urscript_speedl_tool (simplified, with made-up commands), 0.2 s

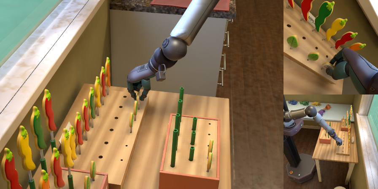R 2 777 1142, 2 99 12, -98 0 19, 0, tips 15 36 124, 16 56 125, 6 44 74, -10 40 65, -21 39 59. Base. Camera 863, 1 56 83, 100 -2 0

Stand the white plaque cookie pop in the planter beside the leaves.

speedl(in_tool([-0.001, 0.001, -0.026, 0.00, 0.00, 0.00]), a=5)
rq_move(255)
set_thumb([0.005, 0.004, 0.003])
set_index([0.000, 0.000, 0.000])
set_middle([0.000, 0.000, -0.005])
set_ring([0.000, -0.005, -0.010])
set_little([0.000, 0.000, -0.010])
set_base([0.000, 0.000, 0.00])
